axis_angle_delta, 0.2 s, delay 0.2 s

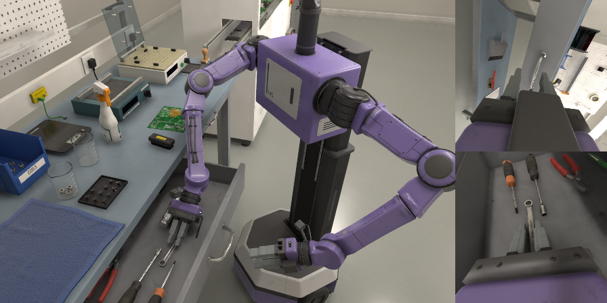R 602 162 20, 62 53 -57, 65 -76 0, 17. L 427 358 57, 78 -54 -31, 29 -13 95, 40. Camera 780 882 907, -36 -71 -60, -89 46 -1

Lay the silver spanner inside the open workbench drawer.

right position: -0.2 -0.2 1.4; gripper: 3.0
left position: 0.0 0.0 0.0
